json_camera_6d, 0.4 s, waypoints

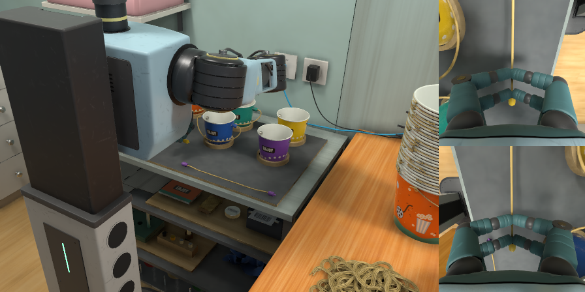R -136 -14 1352, -9 85 53, 51 -42 75, 0, tips 19 -4 110, 19 7 111, -19 7 110, -19 -7 110. L -318 -70 1446, 7 89 46, -51 42 -75, 0, tips 19 4 110, 19 -7 111, -19 -6 110, -19 7 110. Base. Camera 707, 1 -87 -50
{"right": {"position": [-0.136, -0.014, 1.352], "rotation": [-0.855, -0.335, 0.397, 0.512, -0.416, 0.751], "gripper": 0.000, "thumb": [0.019, -0.004, 0.110], "index": [0.019, 0.007, 0.111], "middle": [-0.019, 0.007, 0.110], "ring": [-0.019, -0.007, 0.110]}, "left": {"position": [-0.318, -0.070, 1.446], "rotation": [0.857, 0.183, -0.482, -0.511, 0.422, -0.749], "gripper": 0.000, "thumb": [0.019, 0.004, 0.110], "index": [0.019, -0.007, 0.111], "middle": [-0.019, -0.006, 0.110], "ring": [-0.019, 0.007, 0.110]}, "base": [0.000, 0.000, 0.000]}

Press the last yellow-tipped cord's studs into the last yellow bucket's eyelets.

{"right": {"position": [-0.135, -0.014, 1.352], "rotation": [-0.855, -0.335, 0.397, 0.512, -0.416, 0.751], "gripper": 0.000, "thumb": [0.019, -0.001, 0.107], "index": [0.019, 0.000, 0.106], "middle": [-0.019, 0.003, 0.106], "ring": [-0.019, -0.002, 0.107]}, "left": {"position": [-0.317, -0.070, 1.445], "rotation": [0.857, 0.184, -0.481, -0.511, 0.422, -0.749], "gripper": 0.000, "thumb": [0.019, -0.001, 0.107], "index": [0.019, 0.000, 0.107], "middle": [-0.019, -0.002, 0.106], "ring": [-0.019, 0.003, 0.107]}, "base": [0.000, -0.018, 0.000]}
